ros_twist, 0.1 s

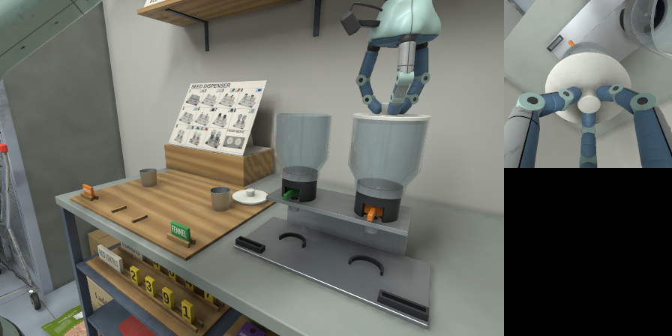R 490 -378 301, 5 0 -100, 94 33 5, 22, tips 0 -17 145, 17 11 146, -16 10 146. Base. Camera 18 -429 311, 80 54 -26, 56 -83 0

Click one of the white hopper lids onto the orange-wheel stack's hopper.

twist: {linear: {x: 0.002, y: 0.002, z: 0.098}, angular: {x: 0.00, y: 0.00, z: 0.00}}
gripper: {position: 0.035}
thumb: {thumb_x: 0.000, thumb_y: -0.064, thumb_z: -0.001}
index: {index_x: 0.045, index_y: 0.024, index_z: 0.001}
middle: {middle_x: -0.048, middle_y: 0.025, middle_z: 0.003}
cmd_vel: {linear: {x: 0.000, y: 0.000}, angular: {z: 0.00}}
